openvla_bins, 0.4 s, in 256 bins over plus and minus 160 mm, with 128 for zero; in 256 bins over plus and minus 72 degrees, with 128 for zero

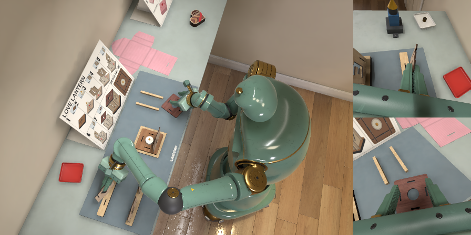R -1 -94 1613, -57 -10 81, 63 -68 36, 54. L -293 285 1351, -45 81 38, -80 -55 24, 3. Camera 2299, 4 -43 -90

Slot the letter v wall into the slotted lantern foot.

128 128 128 128 128 128 126 146 89 148 125 154 182 0
